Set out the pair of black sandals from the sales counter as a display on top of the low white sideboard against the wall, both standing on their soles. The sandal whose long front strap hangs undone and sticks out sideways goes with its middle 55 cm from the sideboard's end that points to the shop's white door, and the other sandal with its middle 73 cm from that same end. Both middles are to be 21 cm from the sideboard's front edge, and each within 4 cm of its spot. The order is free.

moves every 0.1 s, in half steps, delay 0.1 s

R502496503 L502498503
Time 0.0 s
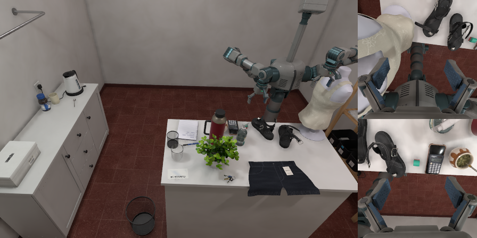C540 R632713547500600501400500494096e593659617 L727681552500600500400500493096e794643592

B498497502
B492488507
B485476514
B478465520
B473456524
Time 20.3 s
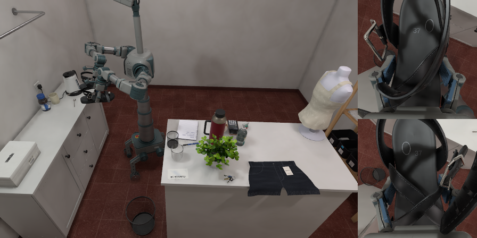C540 R326731622463592486462499592075e306688699 L344731574462592489471499596077e423688531

B552519460
B545516465
B535512473
B521507484
B508504492
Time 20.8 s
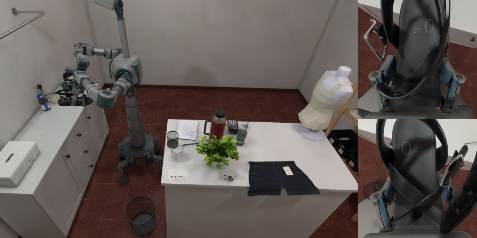C540 R299731617462592491474499597075e292688699 L312731568461592494484499599077e388687517

B505509492
B510521484
B516534475
B521544467
B526551461
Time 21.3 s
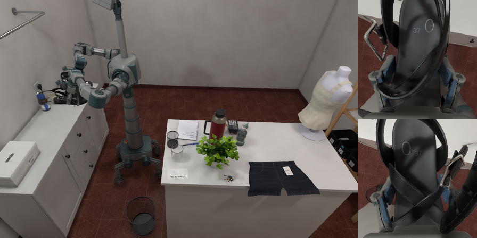C540 R295730616461592491480501598075e291688690 L304729566460592495490501600077e374688503

B528553459
B528551460
B525544463
B520535470
B514524479
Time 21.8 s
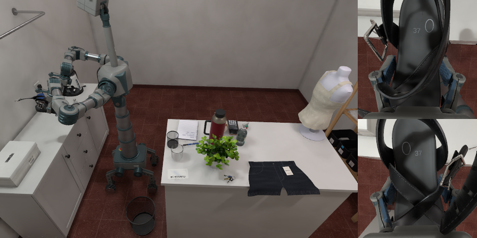C540 R279731595460592499495498600075e288688677 L280731544460592503505498600077e343687479

B508512488
hold
hold
hold
hold
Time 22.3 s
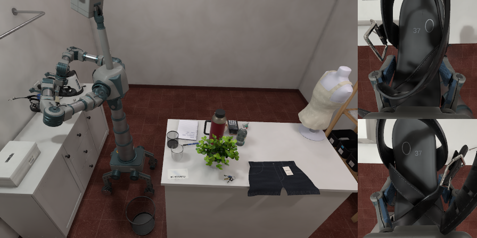C540 R276731598460592499498500600075e287688679 L276730547460592503508500600077e336685478

hold
hold
hold
hold
hold
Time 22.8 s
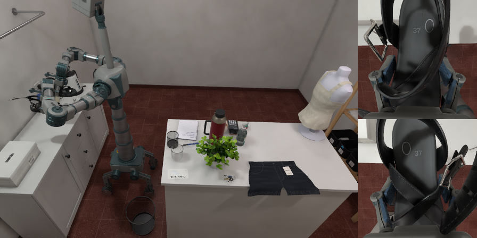C540 R276731596460592500498499600075e287688675 L276731545460592504508499600077e338688476

R502498509 L502498509 B500500500
R490514513 L491514515
R478534517 L479532522
R463556524 L463554531
R452570530 L454570539
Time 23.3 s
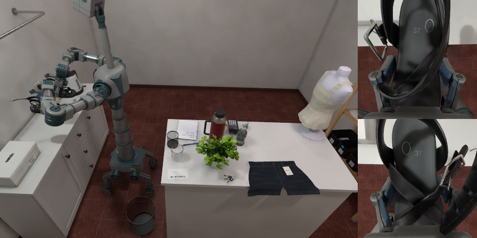C540 R273735598460592500498499600075e287690677 L273735547460592503508500600077e335687478

R449576535 L449576542e434500536
R449576535 L451576544
R450576534 L452576543
R450578534 L454578541
R449578532 L454576541
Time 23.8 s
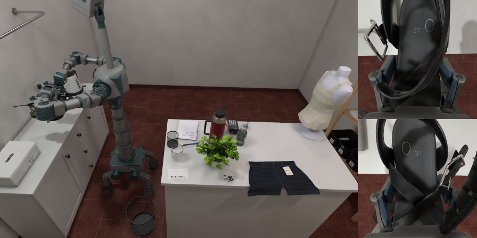C540 R257759607461592500498499600075e286705687 L257758558461592503508500600077e313689490

R449576532 L452576543e437530552
R450576534 L449578542e437532559
R450576534 L451576541e445536556
R449578532498498501500 L452576543
R448576534 L452576543
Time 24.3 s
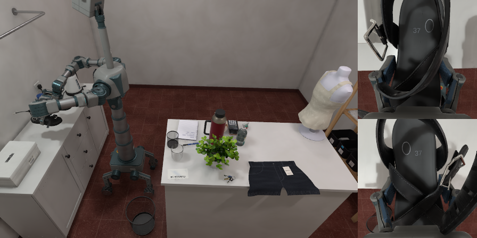C540 R244779614461592500498499600075e287715690 L244779568461592503507500600077e300696503

R448576534 L452576543
R449576532 L451574541501498502500
R451576531 L451574541
R451574528 L451572538
R452566523 L452568530
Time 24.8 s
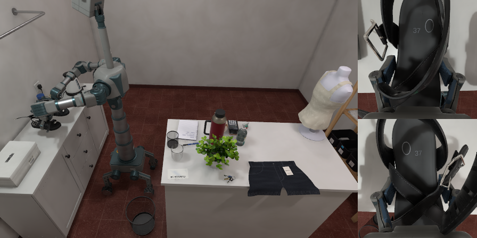C540 R228804624461592499497500600075e289729688 L228803580461592503507500600077e287714523

R453558514 L454560519
R457554506 L455554510500500503500
R460548501 L458548505
R464540500 L464540503
R472530499 L471532502
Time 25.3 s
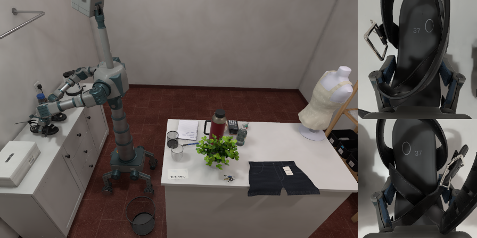C540 R215821627461592499497500600075e290739676 L215821583461592502507500600077e285727537

R484514500 L484516500
R499500498500500500500
R504492499 L503492500
hold
hold
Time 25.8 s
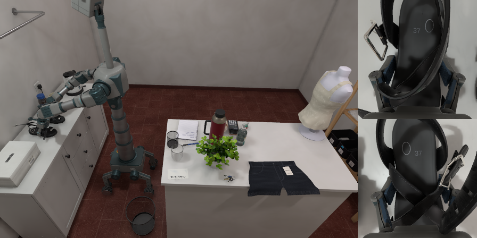C540 R211825626461592499497500600075e291740672 L212825583460592503507500600077e285730540

hold
L504494499
R503492500 L503494498
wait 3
R506496501 L504496502
R506498501 L504500502
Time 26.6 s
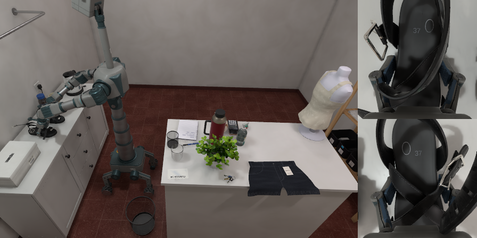C540 R211825626461592499497500600075e291740671 L212825583460592502507500600077e285730540

R506500501 L506502501
R504502502 L504502499
R504502502 L503502500
R506502501 L504502502
R506502501 L504500502
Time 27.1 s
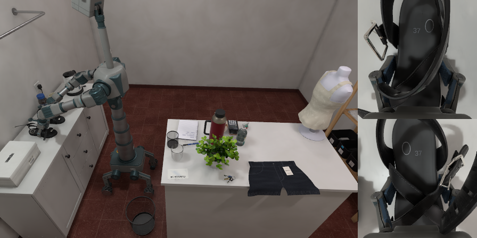C540 R211827626461592499497500600075e291742670 L212827583460592503507500600077e286732541

R506494501 L506494501
R504490502
L503494500
hold
hold
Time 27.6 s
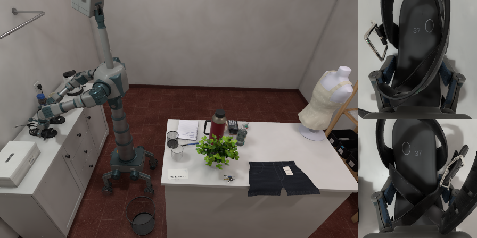C540 R211827626461592499497500600075e291742670 L212827583460592502507500600077e286732541

hold
R506494501500500500522 L504494502500500500519
R504496502
hold
R505496503 L504498499
hold
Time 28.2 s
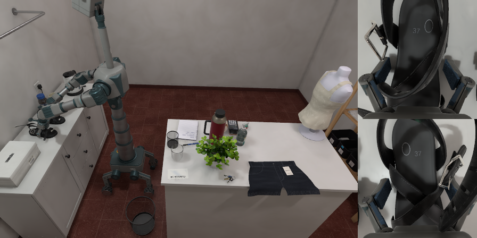C540 R211827626461592499497500600096e291742670 L212827583460592502507500600096e286732541

R510482503 L510482500
R520460502 L518460501
R530438502 L529438498
R538424503 L539424498
R550418502 L549420497
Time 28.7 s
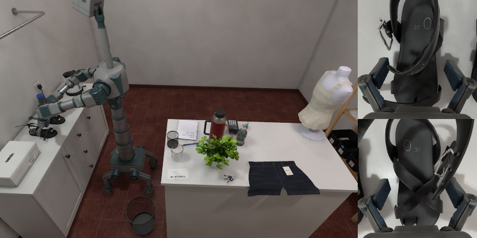C540 R215818626460592499497500600096e289734681 L216818583460592503507500600096e285723532

R564422501500500500500 L563422499
R577430501 L577430498
R587436500 L587438498
R592440501 L593442498
R592444501 L594442497
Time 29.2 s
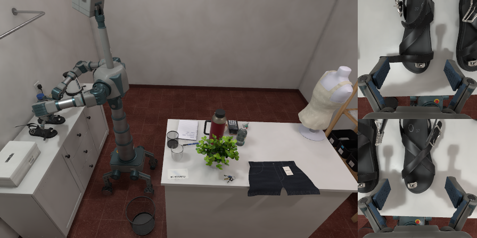C540 R235799626460591499497500600096e290723697 L235799582459591503507500600096e289709518

R582450501 L582448497
R566460499 L564460498
R541476501 L540476499e505484493
R517490502 L516490500e500490500
Le496496508
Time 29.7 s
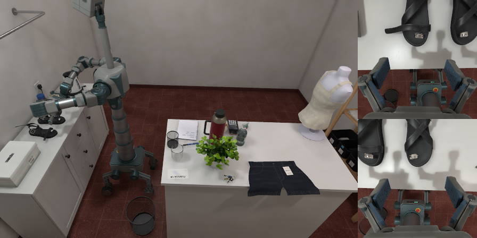C540 R251789626460592499497500600096e291719702 L252789581460591503507500600096e293704512

L501498502
hold
R503494500498500501500
hold
hold
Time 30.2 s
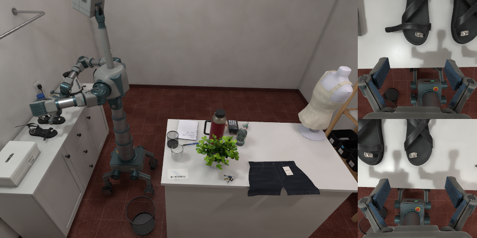C540 R251789626460592499497500600096e291719702 L252789582460592503507500600096e293703512

hold
hold
hold
hold
hold
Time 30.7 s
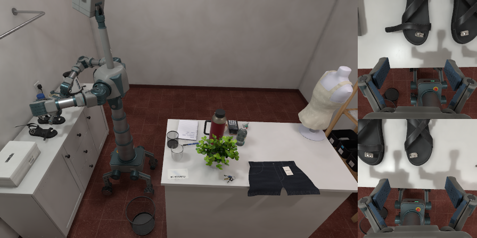C540 R251789626460592499497500600096e291719702 L252789582460592503507500600096e293703512

hold
hold
hold
hold
hold
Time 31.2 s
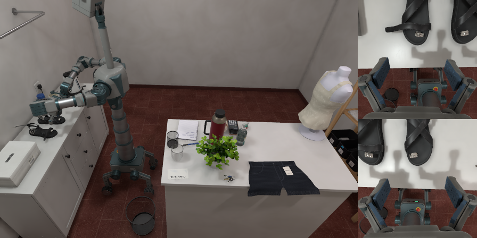C540 R251789626460592499497500600096e291719702 L252789582460592503507500600096e293703512

done
